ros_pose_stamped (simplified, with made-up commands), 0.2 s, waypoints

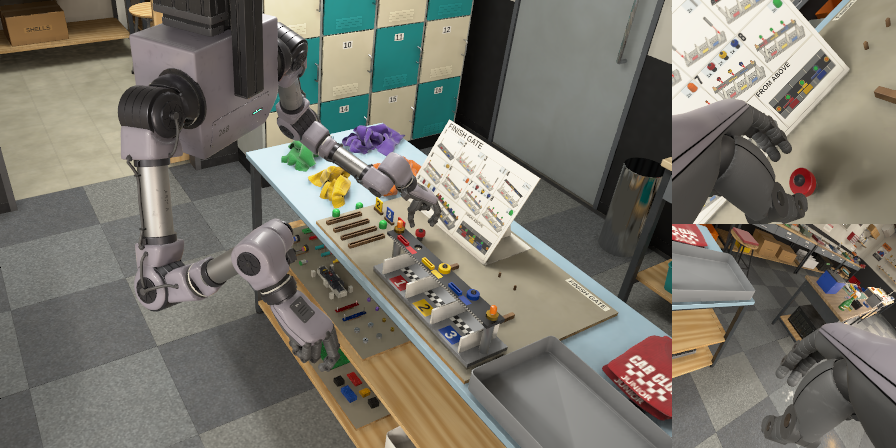R 481 -330 324, 0 0 -100, 100 0 0, 43, tips 15 18 124, 23 76 125, 5 76 125, -11 40 65, -27 38 59. L 347 528 79, 0 0 -100, -70 -71 0, 46, tips 15 -16 124, 23 -77 125, 5 -77 125, -11 -40 66, -27 -38 59. Base. Camera 918 -1062 1203, -40 72 -57, 86 51 4
right_pose: {position: {x: 0.4807, y: -0.3305, z: 0.3244}, orientation: {x: -0.708, y: -0.707, z: 0.002, w: 0.000}}
right_gripper: {position: 0.0425}
right_thumb: {thumb_x: 0.0148, thumb_y: 0.0183, thumb_z: 0.1245}
right_index: {index_x: 0.0231, index_y: 0.0758, index_z: 0.1253}
right_middle: {middle_x: 0.0050, middle_y: 0.0758, middle_z: 0.1249}
right_ring: {ring_x: -0.0113, ring_y: 0.0401, ring_z: 0.0655}
right_little: {little_x: -0.0271, little_y: 0.0377, little_z: 0.0591}
left_pose: {position: {x: 0.3470, y: 0.5279, z: 0.0786}, orientation: {x: -0.925, y: 0.380, z: 0.000, w: 0.001}}
left_gripper: {position: 0.0458}
left_thumb: {thumb_x: 0.0153, thumb_y: -0.0162, thumb_z: 0.1241}
left_index: {index_x: 0.0232, index_y: -0.0769, index_z: 0.1248}
left_middle: {middle_x: 0.0050, middle_y: -0.0772, middle_z: 0.1250}
left_ring: {ring_x: -0.0113, ring_y: -0.0398, ring_z: 0.0659}
left_little: {little_x: -0.0271, little_y: -0.0378, little_z: 0.0591}
base: {forward: 0.0000, left: 0.0000, turn_left: 0.000}

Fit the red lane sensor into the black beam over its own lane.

right_pose: {position: {x: 0.4808, y: -0.3306, z: 0.3242}, orientation: {x: -0.708, y: -0.707, z: 0.001, w: 0.000}}
right_gripper: {position: 0.0423}
right_thumb: {thumb_x: 0.0145, thumb_y: 0.0180, thumb_z: 0.1245}
right_index: {index_x: 0.0231, index_y: 0.0763, index_z: 0.1253}
right_middle: {middle_x: 0.0050, middle_y: 0.0762, middle_z: 0.1249}
right_ring: {ring_x: -0.0115, ring_y: 0.0396, ring_z: 0.0653}
right_little: {little_x: -0.0271, little_y: 0.0377, little_z: 0.0592}
left_pose: {position: {x: 0.3470, y: 0.5279, z: 0.0706}, orientation: {x: -0.925, y: 0.380, z: 0.000, w: 0.001}}
left_thumb: {thumb_x: 0.0154, thumb_y: -0.0159, thumb_z: 0.1241}
left_index: {index_x: 0.0234, index_y: -0.0766, index_z: 0.1252}
left_middle: {middle_x: 0.0050, middle_y: -0.0774, middle_z: 0.1250}
left_ring: {ring_x: -0.0114, ring_y: -0.0397, ring_z: 0.0660}
left_little: {little_x: -0.0272, little_y: -0.0379, little_z: 0.0589}
